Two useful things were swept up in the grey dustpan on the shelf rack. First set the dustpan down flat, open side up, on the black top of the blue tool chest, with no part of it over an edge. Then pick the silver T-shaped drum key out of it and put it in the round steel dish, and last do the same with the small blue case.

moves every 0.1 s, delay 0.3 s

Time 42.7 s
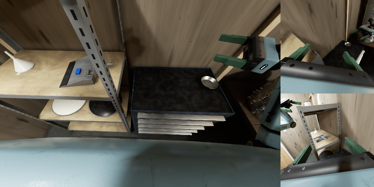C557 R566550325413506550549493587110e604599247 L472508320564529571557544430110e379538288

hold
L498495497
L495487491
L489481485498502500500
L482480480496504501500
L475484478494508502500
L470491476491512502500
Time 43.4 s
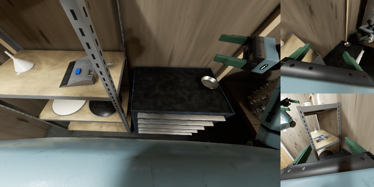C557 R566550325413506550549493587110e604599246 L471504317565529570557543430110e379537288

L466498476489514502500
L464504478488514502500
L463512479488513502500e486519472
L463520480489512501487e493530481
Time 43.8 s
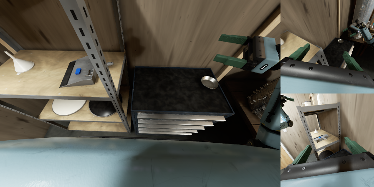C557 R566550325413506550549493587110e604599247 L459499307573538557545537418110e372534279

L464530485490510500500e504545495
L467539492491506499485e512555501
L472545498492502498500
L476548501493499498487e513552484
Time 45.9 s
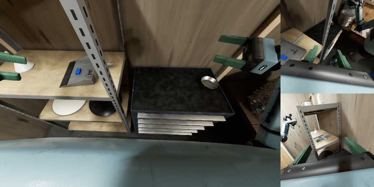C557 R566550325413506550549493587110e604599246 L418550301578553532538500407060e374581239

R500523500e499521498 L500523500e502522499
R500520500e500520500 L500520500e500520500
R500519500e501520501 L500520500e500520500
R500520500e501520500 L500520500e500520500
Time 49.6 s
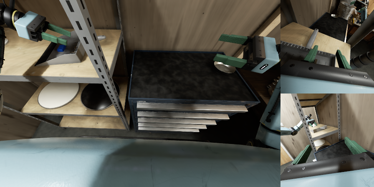C557 R566550325413506550549493587110e604599247 L423558359585551514517500401060e383563284

L506500518500501503500
L504500511
L502499505
hold
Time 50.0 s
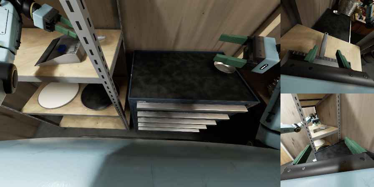C557 R566550325413506550549493587110e604599247 L427559373582556511513500401060e394553298

hold
hold
L507511501500500500497
L514521501500500500495
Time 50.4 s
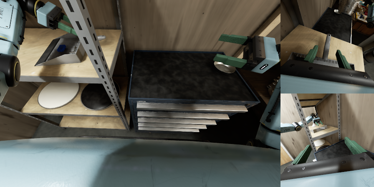C557 R566550325413506550549493587110e604599247 L428559376582557510512500401060e397550301

L518525502500501500500
L517524502500501500497
L514520501
L509513501
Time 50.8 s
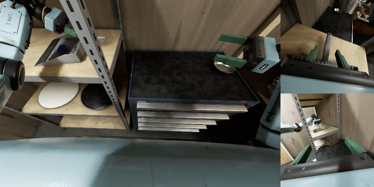C557 R566550325413506550549493587110e604599247 L432564377581557510512500401055e398554301

L504506501
hold
L500500500
L500500499500500500460
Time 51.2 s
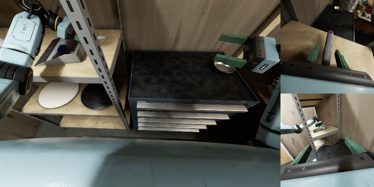C557 R566550325413506550549493587110e604599247 L438572377581557509511500401052e400559300

L500500500500500500460
L500500500500500500460
L500500500500500500471
hold
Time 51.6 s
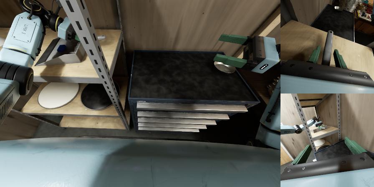C557 R566550325413506550549493587110e604599247 L438572377581557510511500401037e400559300

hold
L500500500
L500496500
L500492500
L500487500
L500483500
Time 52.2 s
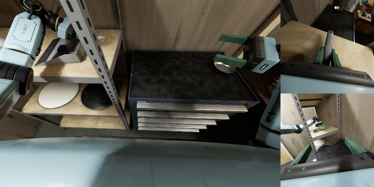C557 R566550325413506550549493587110e604599247 L438572377582557510512500401022e400559300

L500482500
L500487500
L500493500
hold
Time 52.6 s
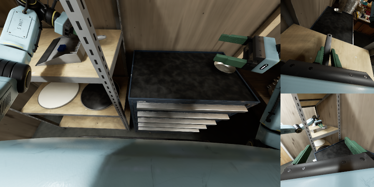C557 R566550325413506550549493587110e604599247 L438566377582557510512500401022e400557301

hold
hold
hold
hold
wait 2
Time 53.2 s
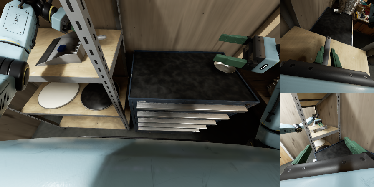C557 R566550325413506550549493587110e604599247 L438563377581557510511500401022e400555301

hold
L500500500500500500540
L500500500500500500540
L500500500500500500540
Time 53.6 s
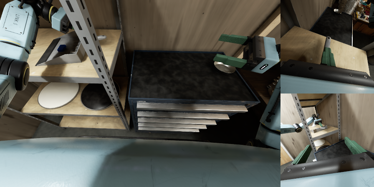C557 R566550325413506550549493587110e604599247 L438563377581557510511500401000e400555301

L500500500500500500536
hold
hold
L499501500
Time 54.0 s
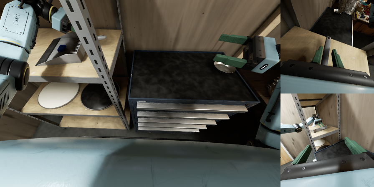C557 R566550325413506550549493587110e604599247 L438563377581557510511500401045e400555301

L496506500
L493513500500499500500
L496516501
L501516501e503509499
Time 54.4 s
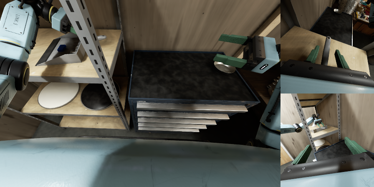C557 R566550325413506550549493587110e604599247 L438564377581557510511500401052e400555301

L505513501e505509500
L506509501
L503505501
hold
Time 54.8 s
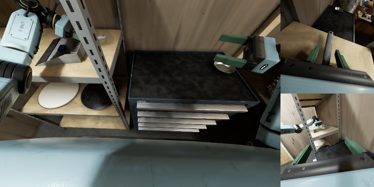C557 R566550325413506550549493587110e604599247 L437570378581557510512500401052e400558300

hold
L500500500500500500460
L500500500500500500460
L500500500500500500460
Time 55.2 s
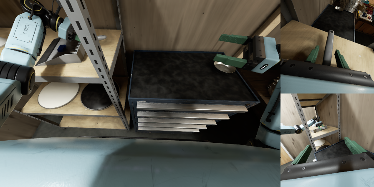C557 R566550325413506550549493587110e604599247 L438572378581557510512500401052e401559300

L500500500500500500472
hold
hold
L500499500
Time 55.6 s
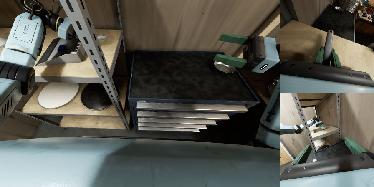C557 R566550325413506550549493587110e604599247 L438572378581557510512500401022e401559300

L500496500
L500492500
L500487499
L500484499
L499483500
L499485500499500502500
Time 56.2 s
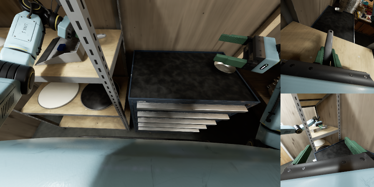C557 R566550325413506550549493587110e604599247 L438570378582556510512500401022e401559301

L500491500
L500496500
hold
hold
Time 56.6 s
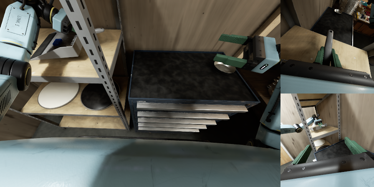C557 R566550325413506550549493587110e604599247 L438563378581557510512500401022e400555302

L510500497500503501500
L520501495500506501500
L528502493500509501500
L533501490500512501500
L539499486500514502500
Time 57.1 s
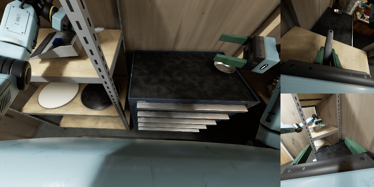C557 R566549325413506550549493587110e604599247 L439563377582557509511500401022e401555302

L543498483500514502500
L541500483500512501500
L534506485500510500500
L521514491500506501500
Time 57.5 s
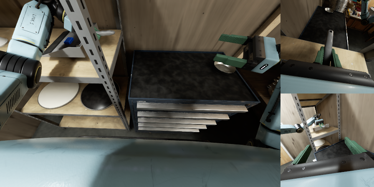C557 R566550325413506550549493587110e604599247 L454564373582557495494500400022e408556305

L509521496500503501500
L502518499
L500512500
L499506500
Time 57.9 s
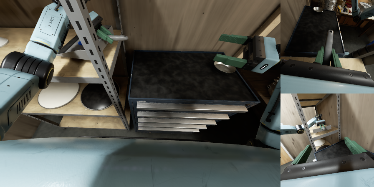C557 R566550325413506550549493587110e604599247 L468567367580557483479500402022e414559307

hold
L499503500
hold
R498500501 L500503500500500500524
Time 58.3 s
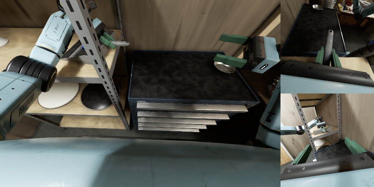C557 R566550325413506550549493587110e604599247 L469572367580557482478500402022e414561306

R490501505499499499500 L500502500
R481502510499498497500 L499497500
R473504514498497496500 L494490501
R466505518497496495490 L490483503
R459505521497495494500 L488476505500499500500
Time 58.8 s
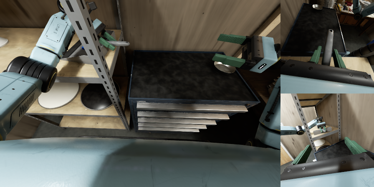C557 R564550326413507549549493587110e604599248 L469573367580557482478500402045e414562306

R455505523496494494481 L488472504501498500500
R454505524496495493500e483489538 L484471496503498500500
R453505524497495493490 L480474486503499500500e474495489
R452505523496495493500 L474485474e463501481
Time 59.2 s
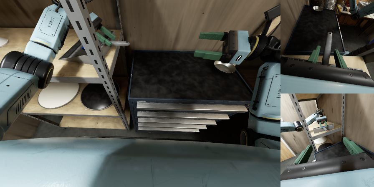C557 R550552334411515543542493590100e602596258 L466566368580557483478500402046e413557307

R452505523496495492490 L471495465500501501500e460507475
R452505522496496492500 L471500461499502502500e463510472
R452505521496496492490 L472501460e461504469
R451504520496496492500 L473502459499501502500e462501466
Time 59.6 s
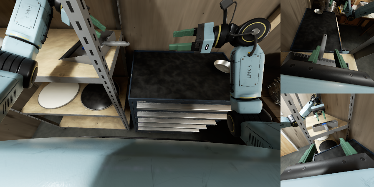C557 R527554346410528533533496594073e591588279 L455555360580558486481504402046e398556300

R451503518497497491500 L473502458498501502500e466501464
R451504517497498491500 L474502458498501502500
R452505516497498491500 L476502459
R456504514497498492500 L479502463499501501500
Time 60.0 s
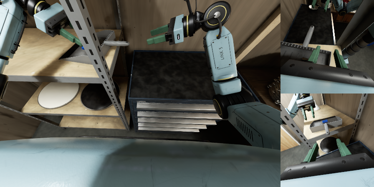C557 R508556355412539526527498596060e582582289 L444555345578561485479503402046e385557289

R462502511498499493500 L481501468499501502500
R471502509498499495500 L485501474
R480501506499499496500 L489501480500500501500
R488501504 L494501489
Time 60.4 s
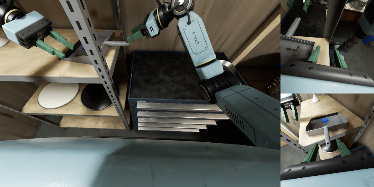C557 R488558362417552520523499597060e567571300 L434556327576563484479501402046e372556273

R495500502500501499500
hold
hold
hold
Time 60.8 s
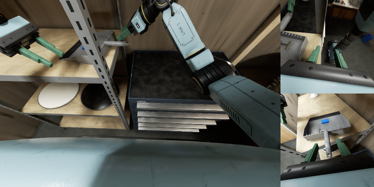C557 R478559365420557517521500598060e559565303 L429557319575564484478500402046e366552263

R494510499500500500497
R487521499500501500495
R484525500
R485523501500500500497
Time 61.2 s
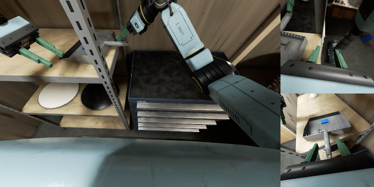C557 R477559365420558518522500598060e559564303 L429557318575564483478500402046e366552263

R488518501
R492513501e491506496
R496506501e494504497
hold
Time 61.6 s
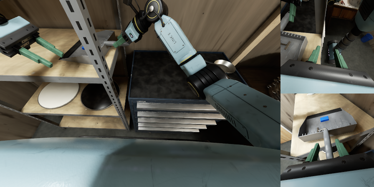C557 R471568366420558519523500597052e556568302 L429557319575564483478500402046e366552263

hold
R500500500500500500460
R500500500500500500460
R500500500500500500460
